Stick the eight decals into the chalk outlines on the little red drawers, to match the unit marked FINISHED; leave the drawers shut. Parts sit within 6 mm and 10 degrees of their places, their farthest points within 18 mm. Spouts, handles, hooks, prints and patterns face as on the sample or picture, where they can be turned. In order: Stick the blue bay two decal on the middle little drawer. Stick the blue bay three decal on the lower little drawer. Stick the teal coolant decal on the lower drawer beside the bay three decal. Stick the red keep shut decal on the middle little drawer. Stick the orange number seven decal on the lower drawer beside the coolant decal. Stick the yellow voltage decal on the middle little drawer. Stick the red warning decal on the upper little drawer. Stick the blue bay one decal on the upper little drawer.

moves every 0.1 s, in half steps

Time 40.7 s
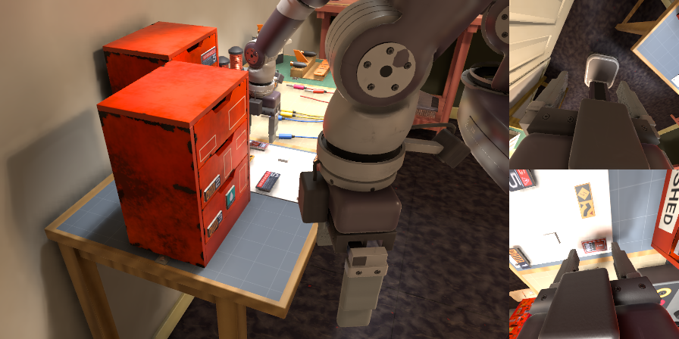C534 R504639492500600500408500538062e543531462 L521582322500600500494500600094e570474320

R497504499499500498500
hold
hold
hold
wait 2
R503496497
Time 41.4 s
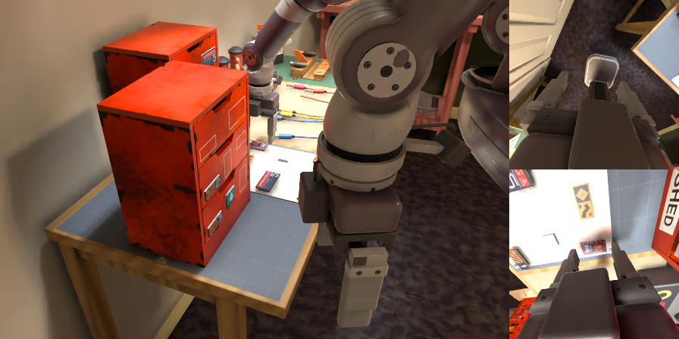C534 R504640492500600500408500538062e543533462 L521582322500600500494500600094e570474320

hold
hold
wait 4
R501502497
R501508497
R501514497
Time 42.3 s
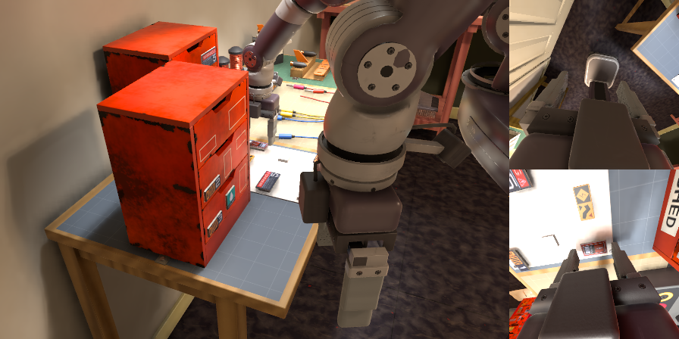C534 R504641492500600500408500538062e543534462 L521582322500600500494500600094e570474320

R504516499
R504512499
R501508497
R501502497
hold
hold
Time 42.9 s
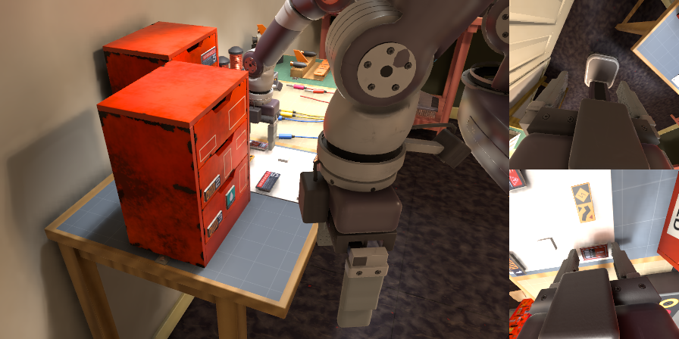C534 R504644492500600500408500538062e543537462 L521582322500600500494500600094e570474320

R502498499501500502479
hold
R502496499500500500500
hold
R501496497
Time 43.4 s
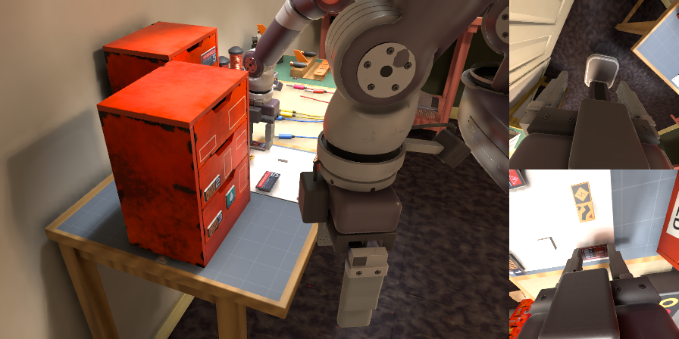C534 R504644492500600500408500538049e543537462 L521582322500600500494500600094e570474320

R503490497
R505484496503500501490
R515478493507500508500
R523472486511500515500
R534470476517500520500
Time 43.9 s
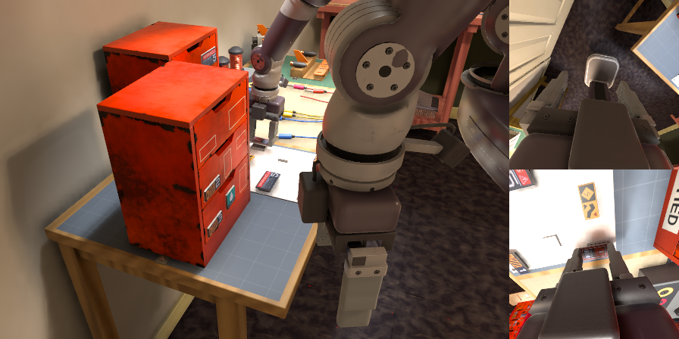C534 R506640491493600505408492538049e544527461 L521582322500600500494500600094e570474320

R540472468518500523500
R535474465518500522500
R529476467514502518500e528468470 Le498498501
R524478465513500519500e534480463 Le498498501
R525472450514500523500e529474461
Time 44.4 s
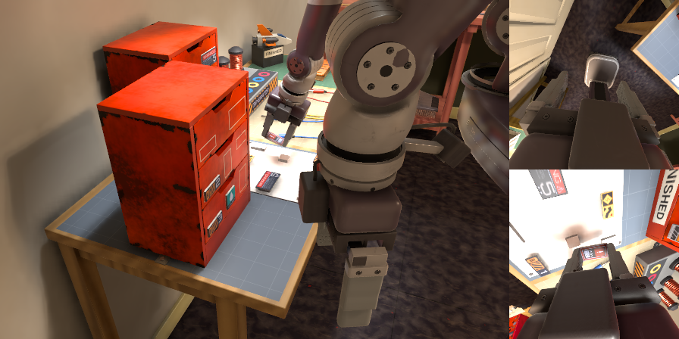C534 R515634482473594520412468535049e551514454 L521582322500600500493500600094e570474320

R526464431516500529500
R519460418513498532500
R509460413509496533500
R500462410505494534500
R493462408501494535500
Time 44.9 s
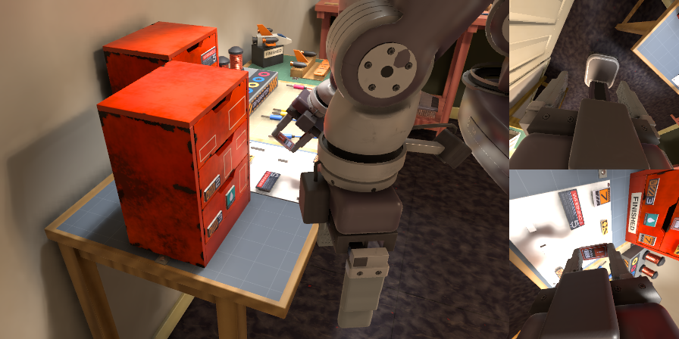C534 R518623460446579529426440529049e554508441 L521582322500600500493500600094e570474320

R486464406497494537500
R479464404497492537500
R473464404499492536500
R468466403501494535500
R464470409507498534500
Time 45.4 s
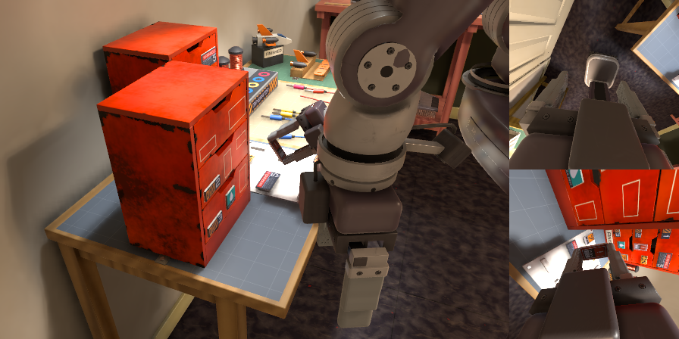C534 R512613434422557525448418526049e551511420 L521582322500600500494500600094e570474320

R461472414511500534500
R462476424517502532500
R466480435520506529500
R468486447520506529500
R471488457520506529500
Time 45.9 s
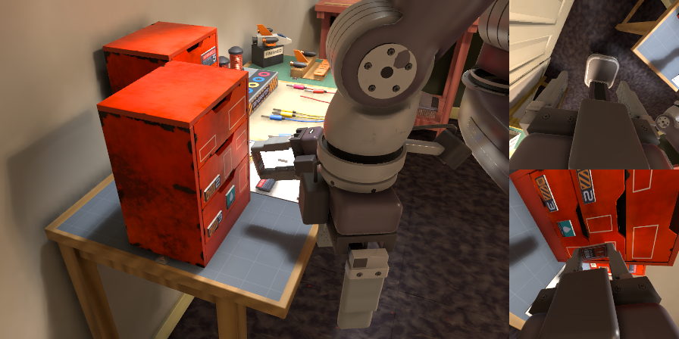C534 R502607415410527535476404512049e550523393 L521582322500600500494500600094e570474320

R475492468516504529500
R478494478514502529500
R485496486510500524500
R493498492506498517500
hold
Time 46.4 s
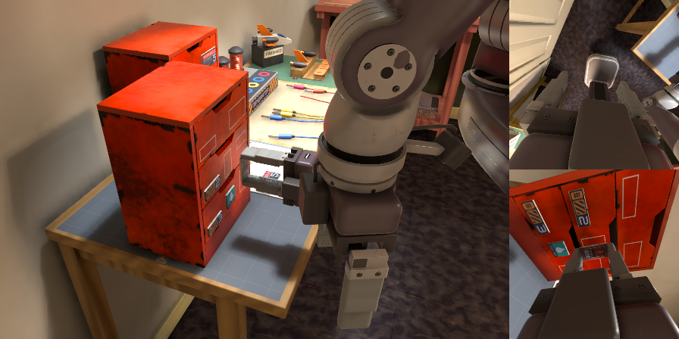C534 R496606409407501538499400501049e550537386 L521582322500600500494500600094e570474320

R502498499501500502500
hold
hold
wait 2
R501500502
R501500504
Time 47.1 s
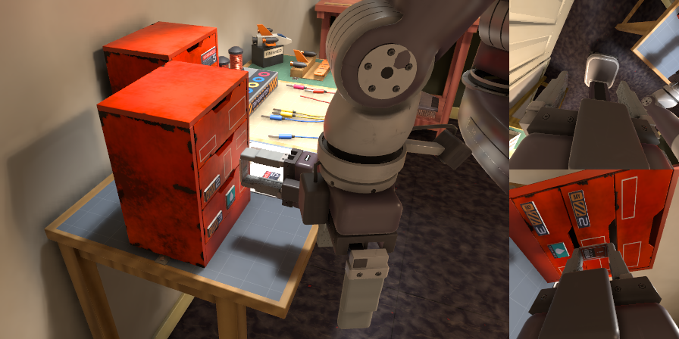C534 R496606409407500538500400500049e550537386 L521582322500600500494500600094e570474320

hold
hold
hold
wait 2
R493498504501498502509
R484498509501496502500
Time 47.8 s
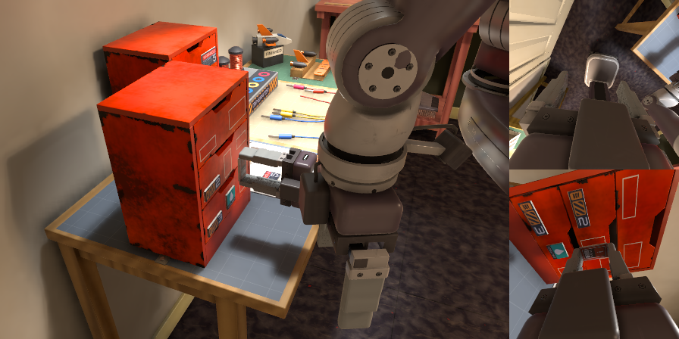C534 R494606410407499537501400500049e549538387 L521582322500600500494500600094e570474320

R477498512500494500500
R473498513500494500500
R478498509
R487498506
R493498504
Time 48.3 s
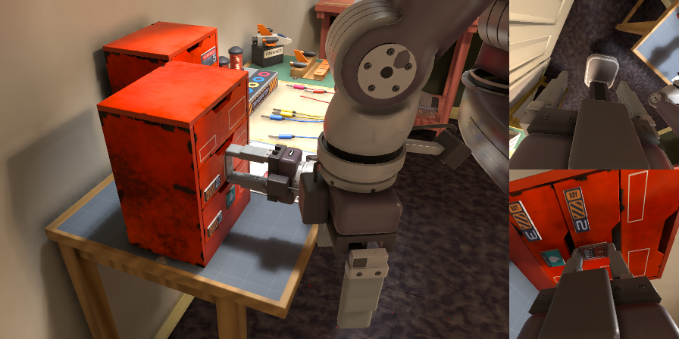C534 R489606412406499534501400500049e546538393 L521582322500600500494500600094e570474320

R494498502
R492498503
R491498505
hold
R491498505501500502510
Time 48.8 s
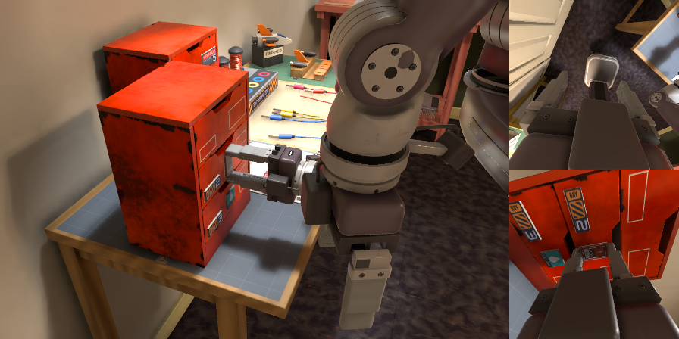C534 R489606412406499534501400500049e546538393 L522582322499600500494500600094e570474320

R493498504501500502509
R491500505500500500500
hold
hold
R493500504
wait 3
R501500502
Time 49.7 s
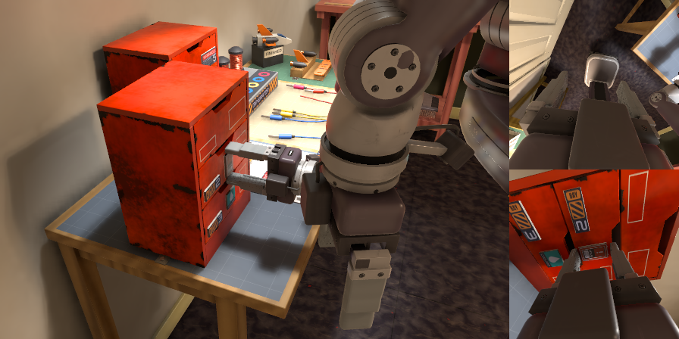C534 R489606412406499534500400499058e546538393 L522582322499600500494500600094e569474320

R511500496
R527500493499500496500
R541496491497500491500
R541498497492500484500
R532500506489500474509
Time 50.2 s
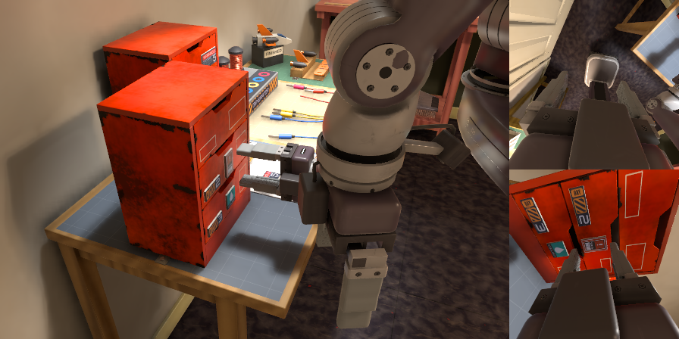C534 R495606411406507534493400503058e549533390 L521582322500600500494500600094e570474320

R527504518486498469500
R527508525481496468500
R529510530479494469500
R528512533477492470500
R527516537478494471500
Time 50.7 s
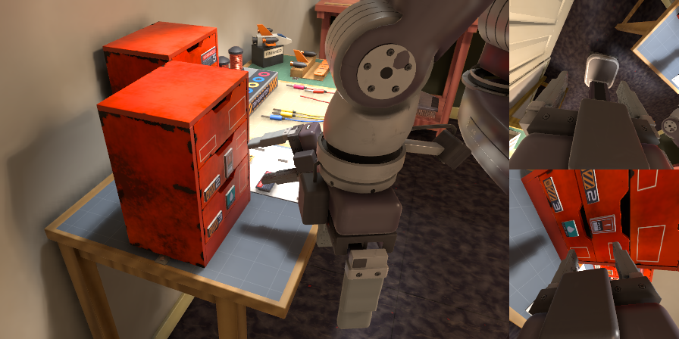C534 R503609418412540525464409519067e550517401 L521582322500600500494500600094e570474320

R526522542479496469500
R521526546482496466500
R518528549485498467500
R513532553489502466500
R507536554492502463500
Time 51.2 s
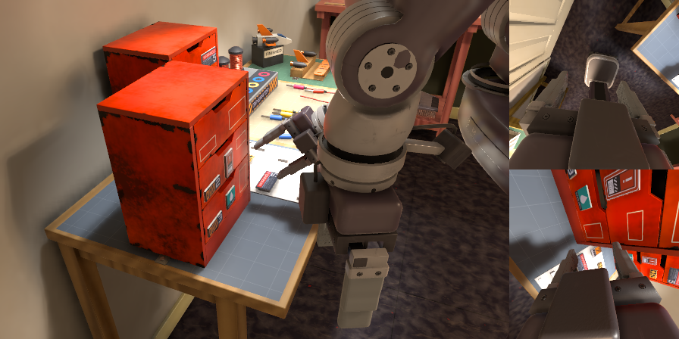C534 R508617430429569515438428531067e550508421 L521582322500600500494500600094e570474320

R500536552496502461500
R492536553498504461500
R483538550496504461500
R475536546494502462500
R468534542492500463500
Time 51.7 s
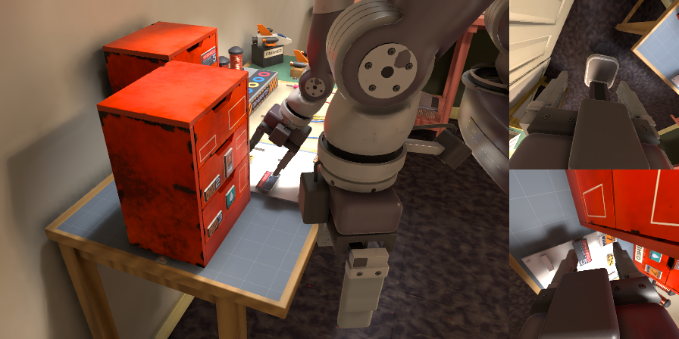C534 R504628445459590513417457535067e546509432 L521582322499600500494500600094e570474320

R463532540490500463500
R457528535490502463500
R456526531489500466500e458554525 Le500500500
R461524523488500470500
R470522516489500474500
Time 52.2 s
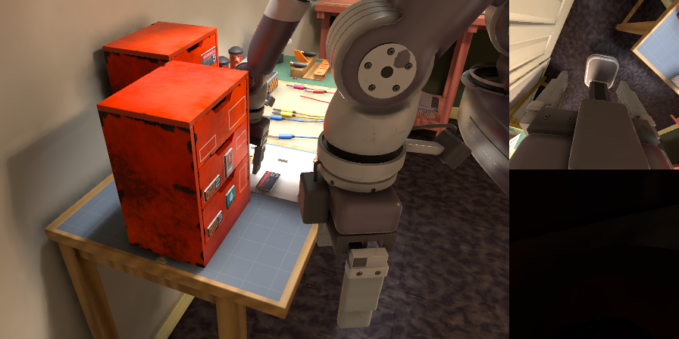C534 R492637455491600503408490538067e535522439 L521582322499600500494500600094e570474320

R482516508494500483500
R494510502497500492500
R499504498499500498500
hold
R504498499500500500500
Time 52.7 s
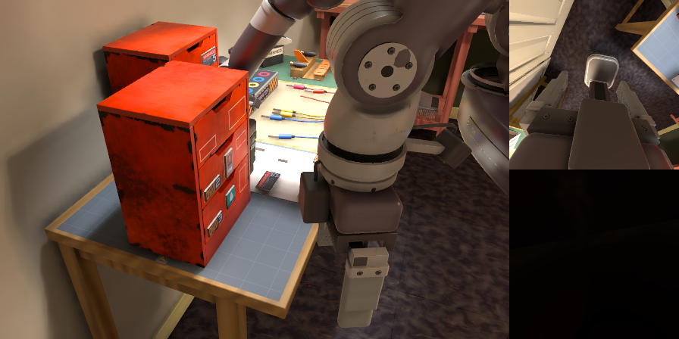C534 R489640456500600500407500538067e533530440 L521582322500600500494500600094e570474320

hold
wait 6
R501498497
hold
R501496497
hold
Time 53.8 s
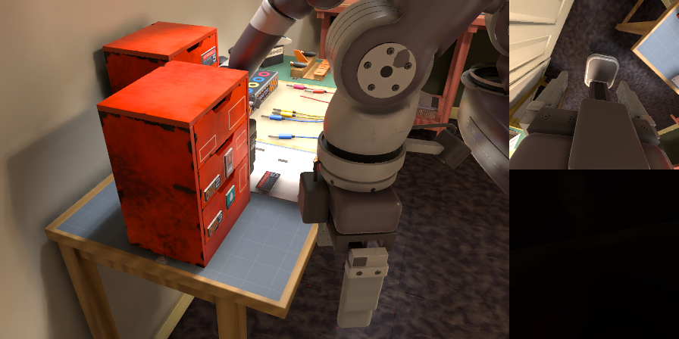C534 R489640456500600500407500538067e533530440 L521582322500600500494500600094e570474320

hold
hold
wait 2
R502504499
R503510501
R504514501
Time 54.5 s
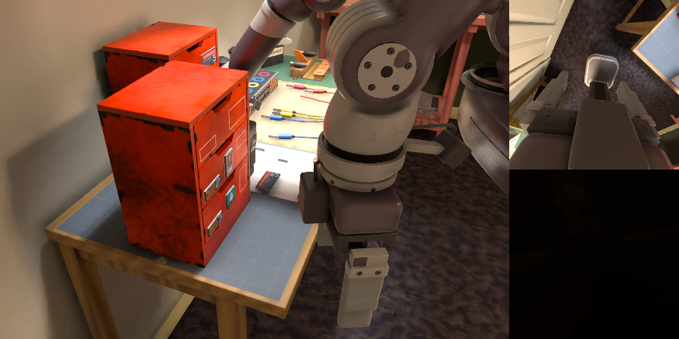C534 R489641456500600500407500538067e533531440 L521582322500600500494500600094e570474320

R502516499
R502512499
R502506499
hold
hold
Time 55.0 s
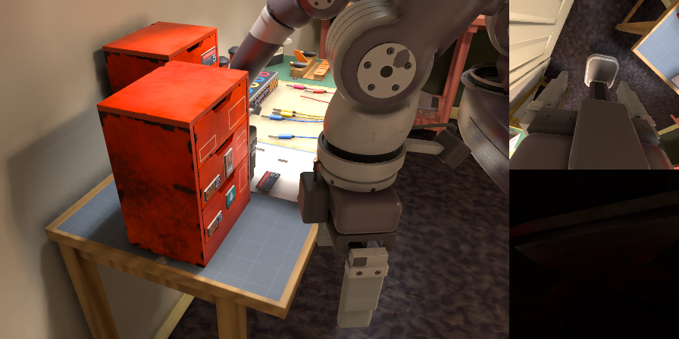C534 R489644456500600500407500538067e533534440 L521582322500600500494500600094e570474320

R502498499500500500479
hold
hold
hold
hold
R504490499
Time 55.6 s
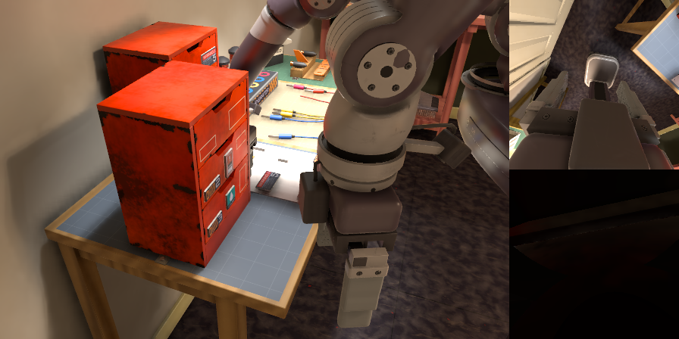C534 R489644456500600500407500538054e533534440 L521582322500600500494500600094e570474320

R507484496501500504490
R515476493506500511500
R526472489508500518500
R539472483511500526500
R548474478512500530500
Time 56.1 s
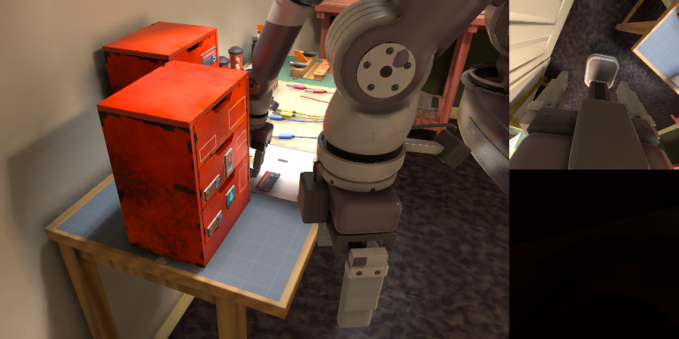C534 R496638453483598506409482537054e536521438 L521582322500600500494500600094e570474320

R549476476511500532500e536456482 Le498500501
R546478474511500532500e546474479 Le498498501
R546480472511500532500e541484478
R542478469509500533500
R537478467509500535500
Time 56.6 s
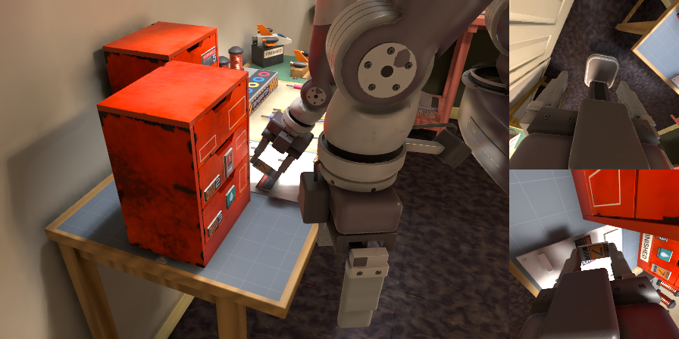C534 R508632445453587515420451534054e547513433 L521582322500600500494500600094e569474320

R531480467510500537500
R523484467510498537500
R516486465508498537500
R508486466510500537500
R499488466513500538500
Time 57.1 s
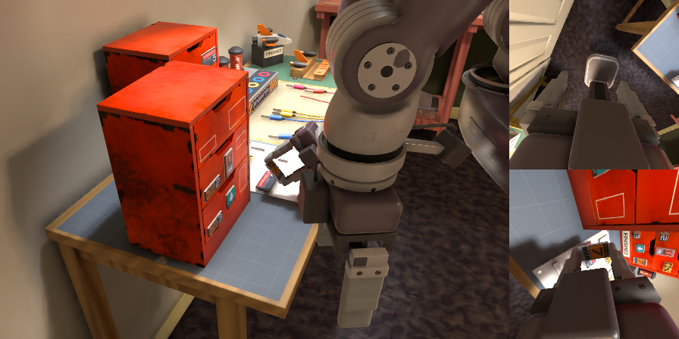C534 R512627436427564522442424528054e549520425 L521582322500600500494500600094e569474320

R492490469514502537500
R488492470518504534500
R484494471519504534500
R480496473521504531500
R477496476521506531500
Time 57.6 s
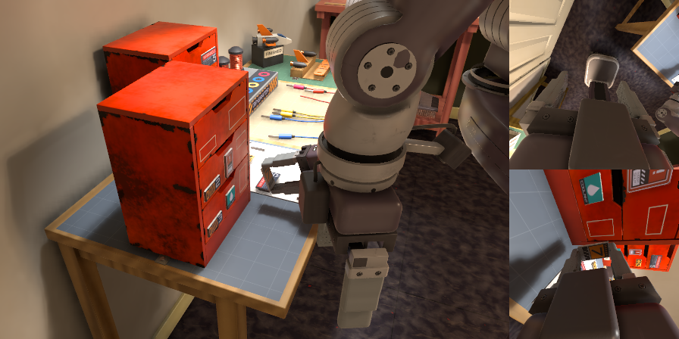C534 R508626429412533533470406514054e548537409 L521582322500600500494500600094e569474320

R478496478519506534500
R481498481517504532500
R482498485514500531500
R486498490511500526500
R492500494506500517500
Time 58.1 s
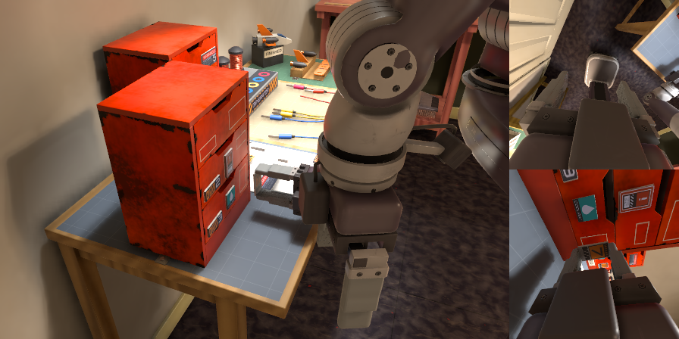C534 R502626425408503538497400501054e550555400 L521582322500600500494500600094e570474320

R497498497503500509500
hold
hold
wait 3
R503500501
hold
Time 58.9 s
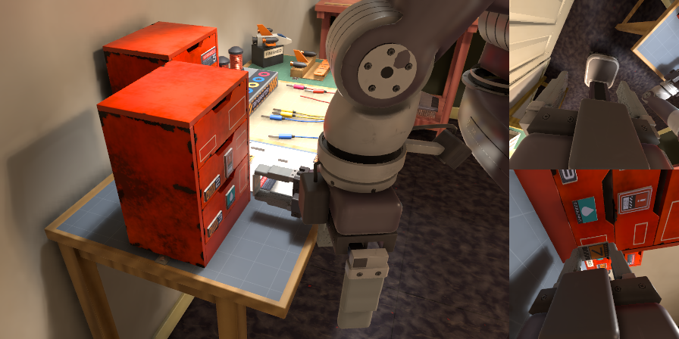C534 R502626424408500538500400500054e550557400 L521582322500600500494500600094e569474320

hold
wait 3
R493498504500496500509
R484496508501494502500
R477496512501494502500
R473498513500494500500
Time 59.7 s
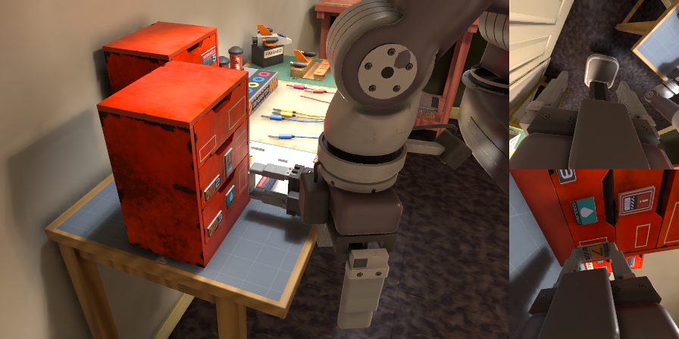C534 R499625426406499535501400500054e549557404 L521582322500600500494500600094e569474320

R478498509
R487498504
R492496503
R492496503
R491496503
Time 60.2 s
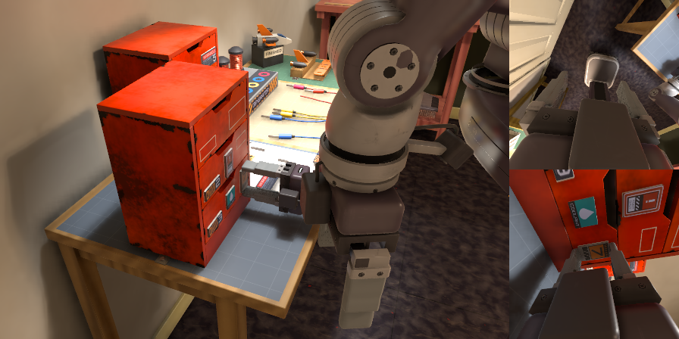C534 R495626427406500534500400500054e548557407 L522582322499600500494500600094e569474320

R491496503
R491496503
R491496503501500502510
R491496503501500502509
R493498504
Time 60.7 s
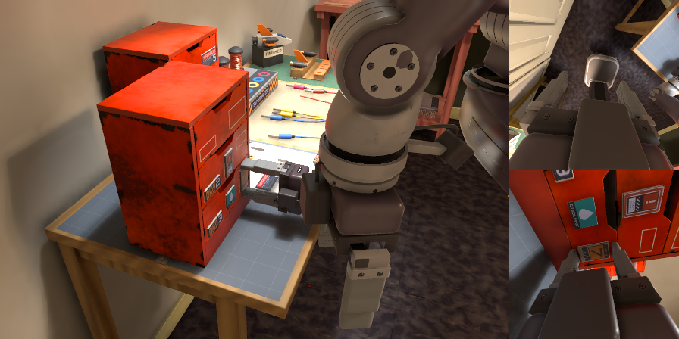C534 R495625427406500534500400500063e547557407 L522582322499600500494500600094e569474320

hold
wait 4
R502498499
R511498496501500502500
R527498493499500496500
R539498491497500491500
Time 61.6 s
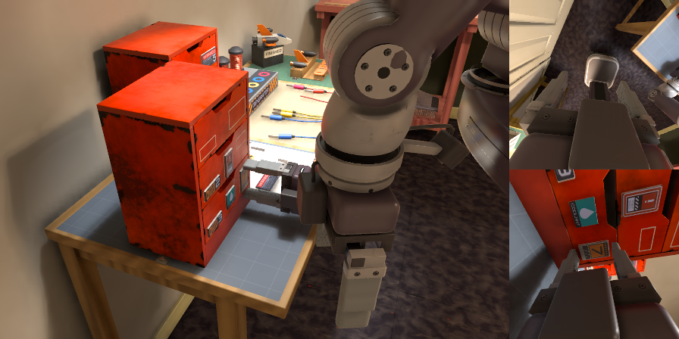C534 R497625427406502534499400500063e548556406 L521582322500600500494500600094e569474320

R539498498494500483500
R532498508489500474472
R529498518486498469500
R530500526485498467500
R530500534483498468500
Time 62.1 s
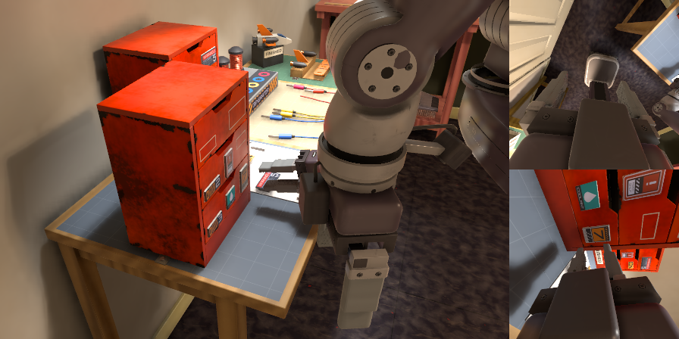C534 R506625429409528531474404511035e548541410 L521582322500600500494500600094e569474320

R530500539483498468500
R529500543485500467500
R528502546487502466500
R523502551488502464500
R520504554490504463500
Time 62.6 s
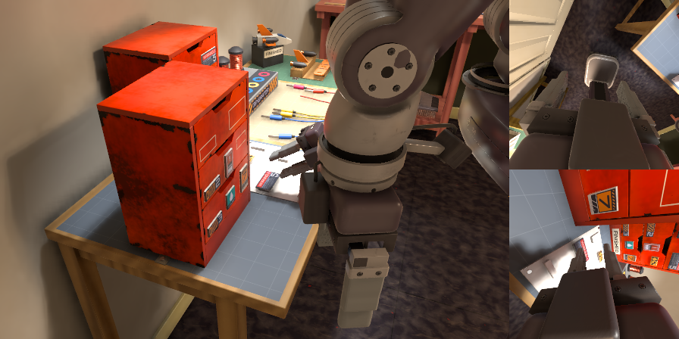C534 R514626441424560525445420523035e550523429 L521582322500600500494500600094e569474320

R514506556493506465500
R505506555494506464500
R497508556494506464500
R491510556492504463500
R483512552490502463500
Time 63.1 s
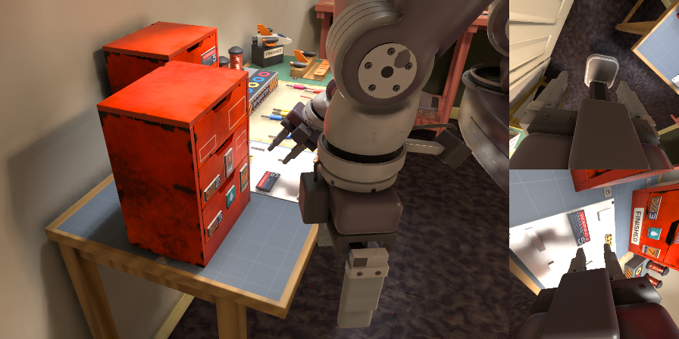C534 R514629457450583523423445531035e552512440 L521582322500600500494500600094e569474320

R476514548488502464500
R466516545486502465500
R463518542484500465500
R459518537483500468500e461536530 Le498502501
R458518531481500468500
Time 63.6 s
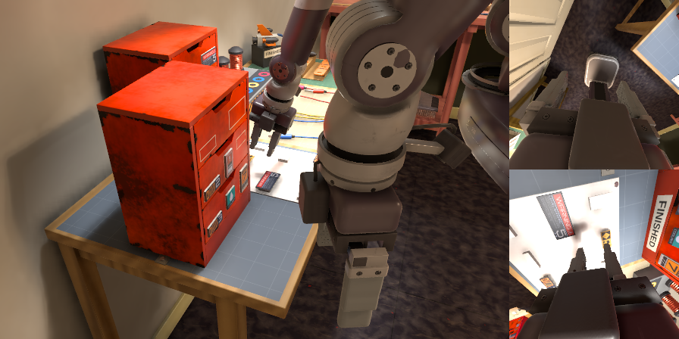C534 R504634470480597511410477536035e544517447 L521582322499600500494500600094e569474320

R461518523482500470500
R469516514486500475500
R483514506493500485500
R494510500497500492500
R497504499
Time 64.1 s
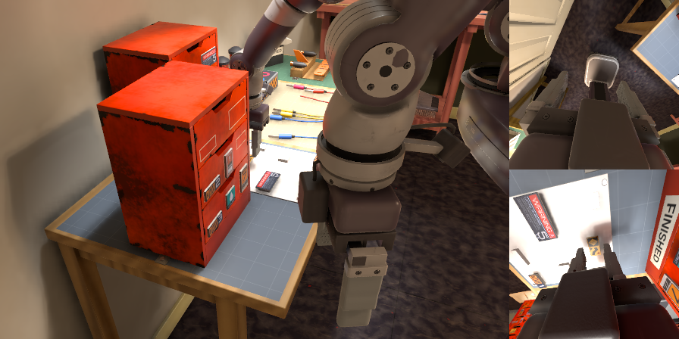C534 R497640474500600500407500538035e538531451 L521582322500600500494500600094e570473320

hold
hold
hold
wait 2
R503496497
hold
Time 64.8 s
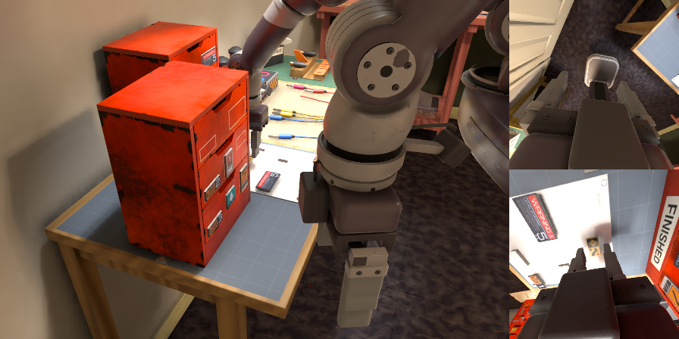C534 R496640474500600500407500538035e538531451 L521582322500600500494500600094e570474320

hold
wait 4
R502502499
R502510499
R502516499
R502516499
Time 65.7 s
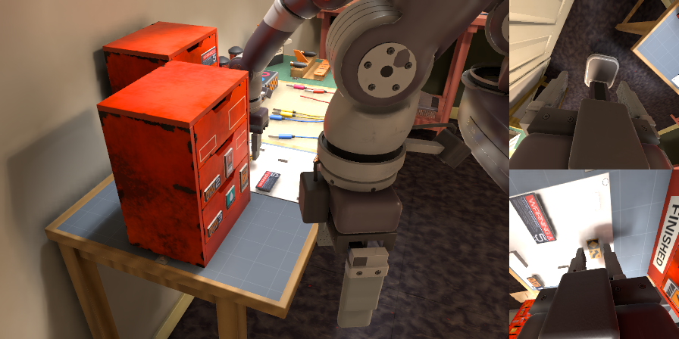C534 R497642474500600500407500538035e538533451 L521582322500600500494500600094e570474320

R504512499
R503506497
R501500497
hold
R502498499498500501479
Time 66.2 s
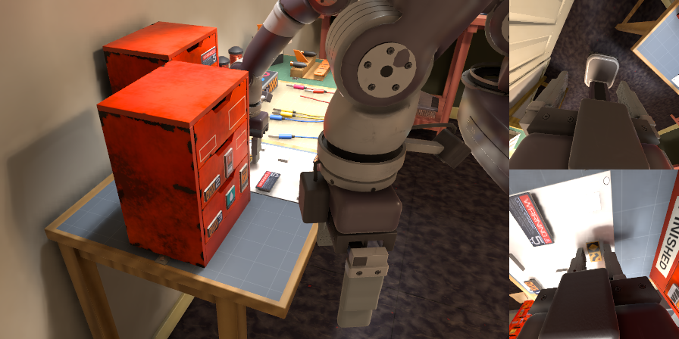C534 R497644474500600500407500538035e538535451 L521582322500600500494500600094e570474320

hold
hold
hold
hold
R501492497
R503486497503500501490
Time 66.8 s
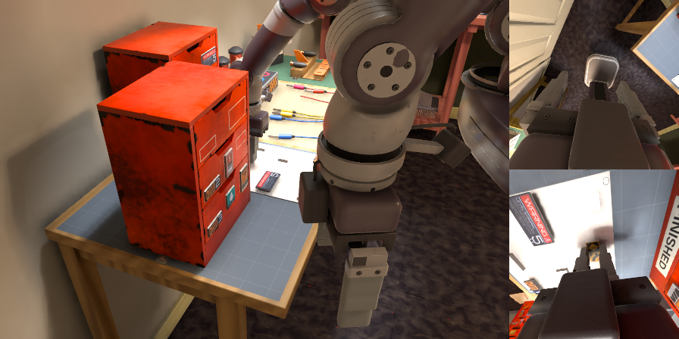C534 R497644474500600500407500538022e538535451 L521582322500600500494500600094e570474320

R511478494504500505500
R518474492506500511500
R529474486511500520500
R539472479514500525500
R545468470516502529500
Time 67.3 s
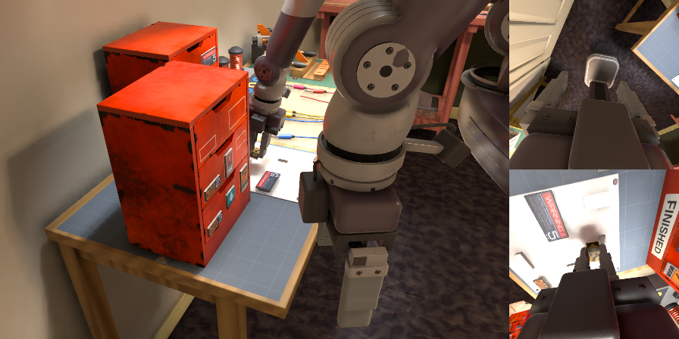C534 R503637470483598509409480537022e542521449 L521582322500600500493500600094e570474320

R548466465518502530500e542450469 Le496502501
R544464462518500530500e545460464
R541460457514498531500e534462470 Le502504499
R534456451513498534500
R527454449511498534500
